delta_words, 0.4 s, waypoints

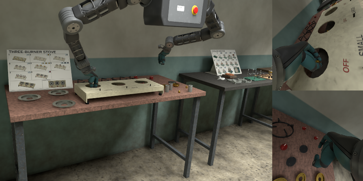R 226 314 1932, 0 100 -1, -25 1 97, 16, tips 17 25 106, 17 69 107, 6 43 75, -10 41 66. L -263 436 1519, 0 100 0, -36 0 -93, 6, tips 16 -35 124, 23 -55 125, 6 -58 125, -11 -43 56. Base. Camera 490, 2 27 96, 100 -6 0

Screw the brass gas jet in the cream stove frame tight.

R up 1 open 1t500500500i500500500m500500500r500500501 L left 2 away 2 cw 23 close 6t498486495i499506498m500507497r500500500 B500500500
